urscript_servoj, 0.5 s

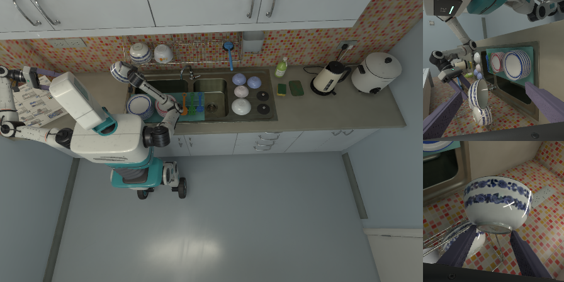R joints 55 8 -34 120 25 -92 76, 554 15 364, 78 46 -42, -5 72 70, 69. L joints 89 82 -63 80 147 -100 23, 404 361 398, 10 -86 -50, -5 50 -87, 128. Torso joints 366. Base. Camera -387 -515 1350, 39 1 -92, -2 -100 -2
servoj([0.9611, 0.1438, -0.5980, 2.0872, 0.4401, -1.6062, 1.3333]) # right
rq_move(117) # right
servoj([1.5504, 1.4344, -1.0921, 1.3896, 2.5574, -1.7537, 0.4065]) # left
rq_move(0) # left
set_torso([0.366])
set_base([0.000, 0.000, 0.0000])

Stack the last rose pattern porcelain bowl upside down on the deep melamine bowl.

servoj([1.3065, 0.3300, -0.6941, 2.0533, 0.6365, -1.8735, 1.1625]) # right
rq_move(137) # right
servoj([1.5543, 1.4266, -1.0897, 1.3832, 2.5537, -1.7730, 0.4097]) # left
set_base([0.000, 0.000, -0.0003])
